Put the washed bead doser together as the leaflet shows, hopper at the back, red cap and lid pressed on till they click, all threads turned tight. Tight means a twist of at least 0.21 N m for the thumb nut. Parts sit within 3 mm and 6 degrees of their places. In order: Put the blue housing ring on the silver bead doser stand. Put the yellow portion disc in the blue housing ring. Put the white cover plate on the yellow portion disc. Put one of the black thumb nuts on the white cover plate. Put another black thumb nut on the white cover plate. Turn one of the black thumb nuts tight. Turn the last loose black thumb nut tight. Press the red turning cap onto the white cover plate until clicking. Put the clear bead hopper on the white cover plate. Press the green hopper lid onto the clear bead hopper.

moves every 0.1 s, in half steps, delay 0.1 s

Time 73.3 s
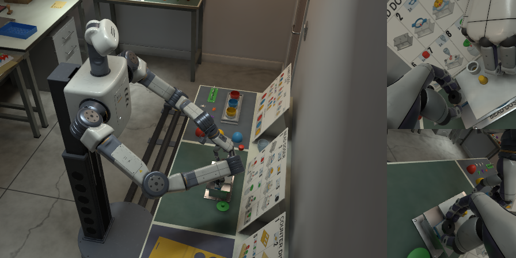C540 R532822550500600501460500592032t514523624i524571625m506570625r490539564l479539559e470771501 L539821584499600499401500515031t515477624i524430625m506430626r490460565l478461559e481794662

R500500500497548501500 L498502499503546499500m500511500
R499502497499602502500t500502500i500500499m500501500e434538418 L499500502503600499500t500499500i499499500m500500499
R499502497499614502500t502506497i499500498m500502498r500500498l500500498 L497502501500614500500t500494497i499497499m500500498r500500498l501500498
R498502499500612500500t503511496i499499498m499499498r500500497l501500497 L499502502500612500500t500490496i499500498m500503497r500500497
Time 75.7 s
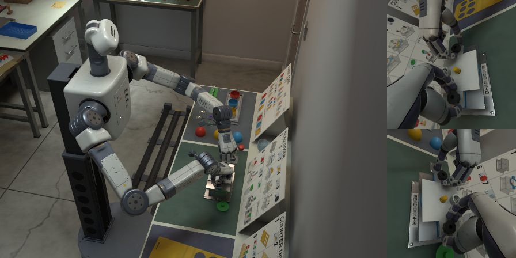C540 R532821550500600499554501584030t514524624i523570625m506570625r490540562l479539556e455776485 L538821584499600500458499591030t515476624i524431625m506430625r490459561l479461557e487783675

R502500501502394501500r500500502l500500502 L502502501501394498500i500499500r500500502l500500502
R502500501502390501500r500500502l500500502 L502502501501390498500r500500502
R499498502500386500500 L503500499501384498500r500500502
R500500500499384502500 L503500499503382499500r500500502
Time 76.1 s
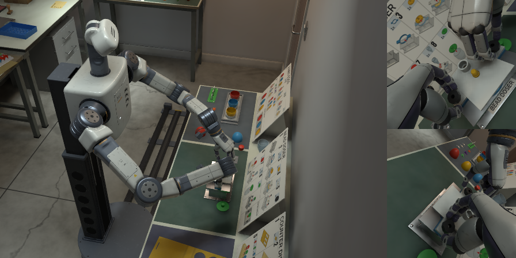C540 R532822550501600500490500600031t514524624i523570625m506570625r490540565l479539559e465772493 L539822584499600499411500546031t515476624i524430625m506430625r490459564l479461559e482791669

R500498500499404502500 L500500500503402499500r500500502
R500498500499446502500 L497500501503444499500
hold
hold
